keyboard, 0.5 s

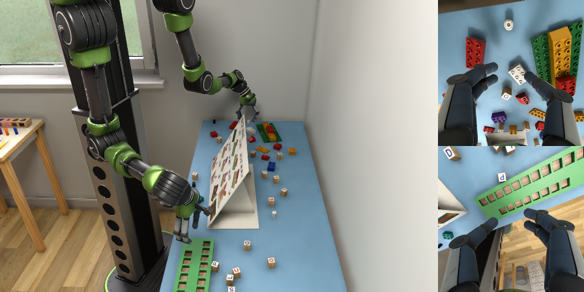R -115 786 777, 0 100 0, -41 0 -91, 43, tips 0 -31 145, 12 30 147, -12 30 147. L 125 886 1699, 0 100 0, 96 0 -28, 44, tips 0 31 146, 12 -30 147, -12 -30 147. Base. Camera 1693, -2 53 85, 100 3 0

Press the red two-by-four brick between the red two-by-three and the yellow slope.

L> a49 f8 w22 e7
